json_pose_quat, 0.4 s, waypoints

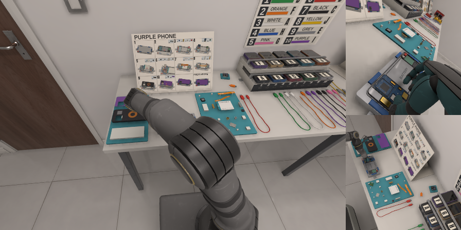R 444 145 41, 22 7 -97, 4 -100 -6, 16, tips 14 19 91, 14 59 92, 5 36 62. Base. Head -5 48. Camera 18 153 556, 67 -6 -74, -9 -100 0
{"arm": {"position": [0.444, 0.145, 0.041], "rotation": [0.032, -0.993, -0.019, -0.110], "gripper": 0.016, "thumb": [0.014, 0.019, 0.091], "index": [0.014, 0.059, 0.092], "middle": [0.005, 0.036, 0.062]}, "base": [0.000, 0.000, 0.000], "head": [-0.086, 0.838]}

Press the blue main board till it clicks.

{"arm": {"position": [0.446, 0.145, 0.040], "rotation": [0.032, -0.988, -0.119, -0.097], "gripper": 0.013, "thumb": [0.014, 0.020, 0.091], "index": [0.014, 0.055, 0.092]}, "head": [-0.088, 0.837]}
